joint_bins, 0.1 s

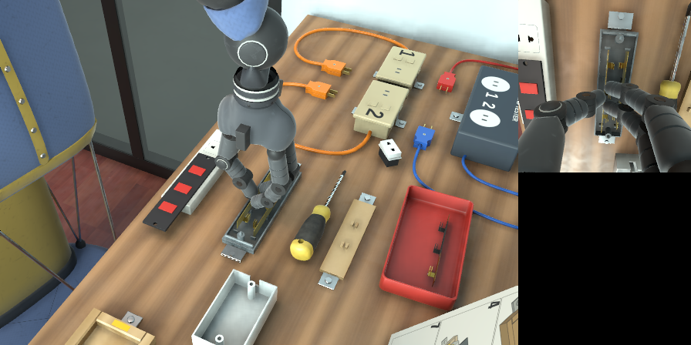R joints 134 -7 -118 117 -42 24 -162, 502 216 37, 0 1 -100, 96 27 0, 0, tips 0 -10 176, 15 9 177, -15 8 178. Torso joints 485. Base. Camera 890 -241 660, -46 55 -70, 76 65 1

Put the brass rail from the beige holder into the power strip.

128 128 128 128 128 127 128 0 128 128 128 128 128 128 128 128 128 128 128 128 128
